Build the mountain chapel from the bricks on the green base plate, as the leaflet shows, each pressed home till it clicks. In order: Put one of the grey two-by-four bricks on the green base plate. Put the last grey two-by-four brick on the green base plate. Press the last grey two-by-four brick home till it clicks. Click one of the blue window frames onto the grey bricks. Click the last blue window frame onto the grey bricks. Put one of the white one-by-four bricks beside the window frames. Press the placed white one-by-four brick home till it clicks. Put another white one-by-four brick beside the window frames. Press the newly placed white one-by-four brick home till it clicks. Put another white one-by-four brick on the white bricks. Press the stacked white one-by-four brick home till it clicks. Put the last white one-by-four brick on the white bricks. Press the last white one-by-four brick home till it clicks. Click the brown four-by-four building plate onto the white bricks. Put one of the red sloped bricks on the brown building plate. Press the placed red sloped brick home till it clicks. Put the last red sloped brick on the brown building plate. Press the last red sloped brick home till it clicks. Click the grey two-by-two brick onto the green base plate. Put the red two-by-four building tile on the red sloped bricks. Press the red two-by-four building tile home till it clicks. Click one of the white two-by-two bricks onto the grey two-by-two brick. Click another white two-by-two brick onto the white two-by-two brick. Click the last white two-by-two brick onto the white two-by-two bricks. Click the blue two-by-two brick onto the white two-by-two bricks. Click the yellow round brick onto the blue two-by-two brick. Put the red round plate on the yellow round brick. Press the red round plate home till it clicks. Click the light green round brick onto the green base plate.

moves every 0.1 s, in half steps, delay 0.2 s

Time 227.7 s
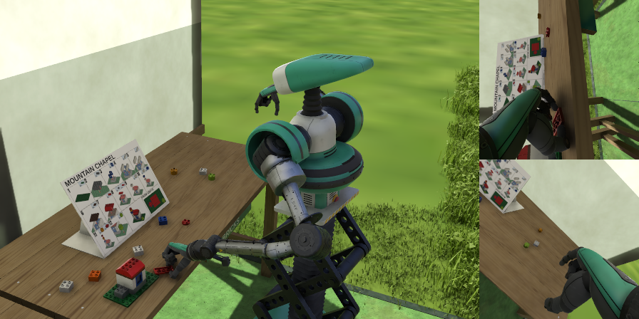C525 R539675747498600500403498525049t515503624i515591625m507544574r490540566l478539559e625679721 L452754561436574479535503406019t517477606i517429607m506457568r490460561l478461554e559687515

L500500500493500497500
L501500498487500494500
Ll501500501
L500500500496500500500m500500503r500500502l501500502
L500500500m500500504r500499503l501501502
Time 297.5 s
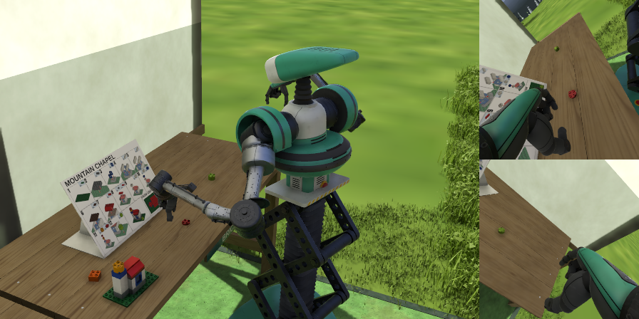C525 R552675778498600501407498537049t515503624i515591625m507544574r490540566l478539559e635679741 L450732610501600498497498400023t517480607i517427608m506457574r490459566l479461560e516689545

L529556583502530501500
L518558551502518501500
L507550523502510501500
L502532505
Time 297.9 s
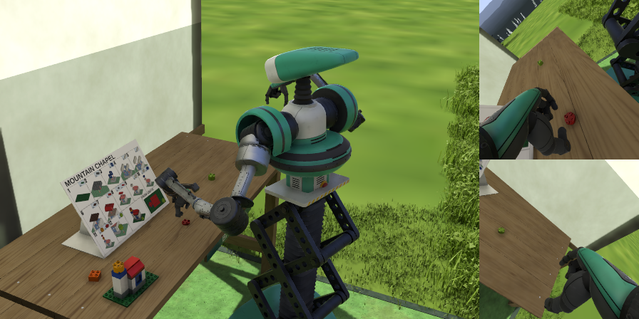C525 R552675778498600501407498537049t515503624i515591625m507544574r490540566l478539559e635679741 L458742633501600498468499405023t517480607i517427608m506457574r490459566l479461560e502690549

hold
hold
hold
hold
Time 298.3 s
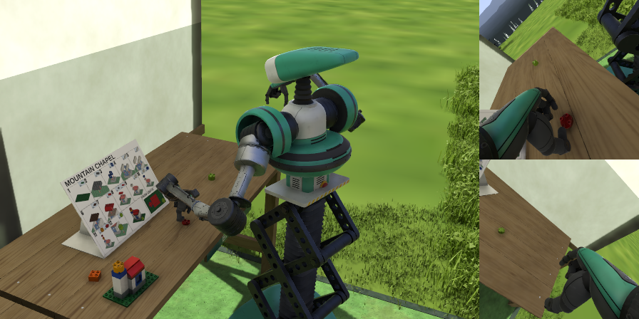C525 R552675778498600501407498537049t515503624i515591625m507544574r490540566l478539559e635679741 L459748634501600499466499406023t517480607i517427608m506457574r490459566l479461560e501692551

hold
L500510500
L500520500
L499526502
L500526500
L500522500
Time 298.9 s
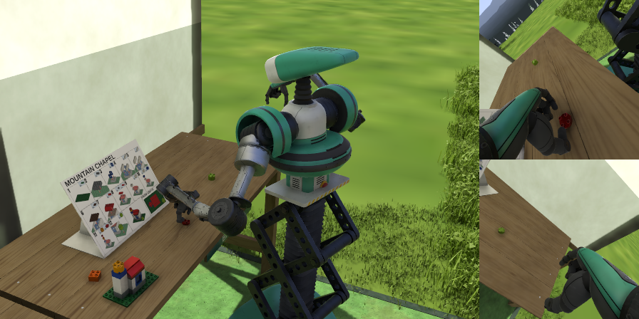C525 R552675778498600501407498537049t515503624i515591625m507544574r490540566l478539559e635679741 L459750634501600499466499406023t517480607i517427608m506457574r490459566l479461560e501692551

L500516500t500497500i500503500
L500508500t500494500i500505500
L500504500i500505500
Li501505500
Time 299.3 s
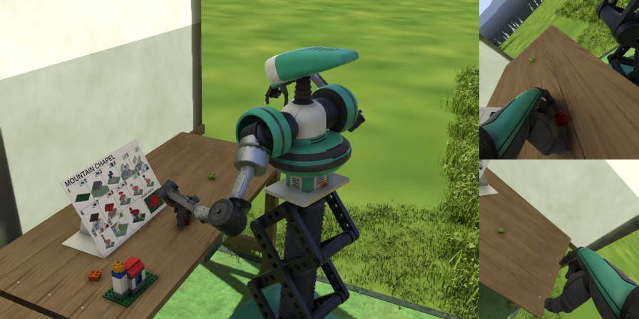C525 R552675778498600501407498537049t515503624i515591625m507544574r490540566l478539559e635679741 L459754635501600499466499406022t517479607i517427608m506457574r490459566l479461560e501693552

Li501505500
Lt500502499i500501499
Lt500499498i500503498m500500498r500500499l500499498
Lm500500497r500500497l501500497
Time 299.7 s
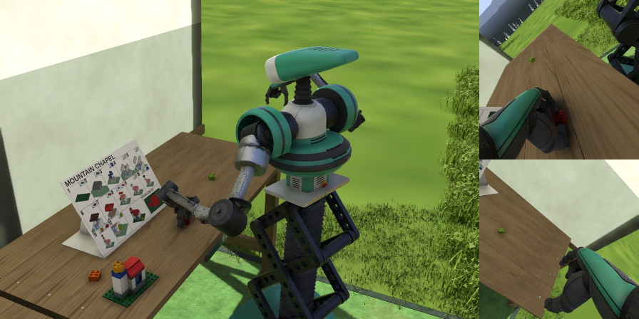C525 R552675778498600501407498537049t515503624i515591625m507544574r490540566l478539559e635679741 L459755635501600499466499406015t517475607i517433608m506457574r490459566l479461560e501694552

Lt501496499i501505499m500500497l501500497
Lm500500497r500500497l501500497
Lt500495498i501507498m500500497r500500497
L501498498t500494498m500500497l500500498
